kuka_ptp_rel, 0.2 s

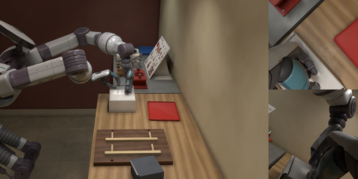R joints 149 14 -118 123 20 -96 122, 740 112 113, 72 1 -69, 69 0 72, 16, tips 21 40 153, 30 76 155, 5 76 154. L joints 145 32 -103 85 112 -81 131, 819 27 120, -10 -72 -69, -14 -68 72, 19, tips 22 -38 153, 30 -78 155, 6 -77 154. Torso joints 285. Base. Camera 740 -1707 866, 6 92 -40, 100 -6 3

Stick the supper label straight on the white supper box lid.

R: PTP_REL {A1 -0.07, A2 0.07, A3 -0.07, A4 0.15, A5 -0.14, A6 -0.12, A7 0.06}
R: GRIP(16.1)
L: PTP_REL {A1 0.20, A2 0.04, A3 0.18, A4 0.07, A5 0.10, A6 -0.26, A7 0.09}
L: GRIP(23.8)
